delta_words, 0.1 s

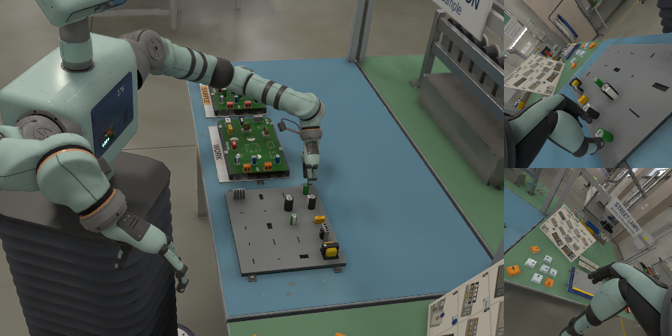R -122 618 562, 0 100 0, 96 0 -27, 81, tips 13 -10 103, 18 89 104, 3 90 105. L 200 987 1272, 0 100 0, -18 0 98, 16, tips 13 -19 104, 13 -60 105, 5 -37 62. Base. Camera 1040, 2 60 80, 100 -4 0

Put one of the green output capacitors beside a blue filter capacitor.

R right 0 L down 9 close 1t500500500i500501500m500500501 B500500500
